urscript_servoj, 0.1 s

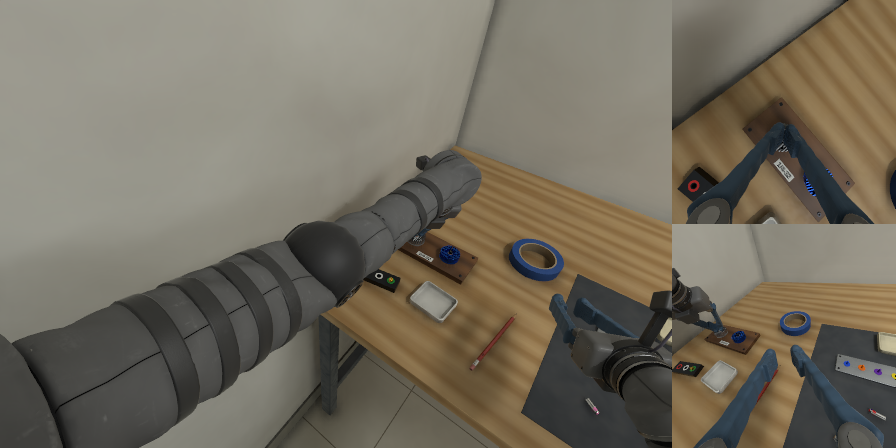R joints 84 57 -124 127 10 -71 -53, 563 -230 141, 87 13 -47, 14 -99 0, 22. L joints 63 -15 -27 23 21 -81 72, 767 43 49, 40 15 -91, 35 -94 0, 0. Camera 119 35 639, 69 23 -68, 33 -94 1
servoj([1.4717, 1.0016, -2.1593, 2.2135, 0.1721, -1.2361, -0.9165]) # right
rq_move(210) # right
servoj([1.0927, -0.2630, -0.4653, 0.4032, 0.3708, -1.4114, 1.2625]) # left
rq_move(254) # left

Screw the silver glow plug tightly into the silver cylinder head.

servoj([1.4719, 0.9997, -2.1594, 2.2087, 0.1723, -1.2315, -0.9169]) # right
servoj([1.1754, -0.3035, -0.4872, 0.1810, 0.3562, -1.2483, 1.2157]) # left
rq_move(255) # left
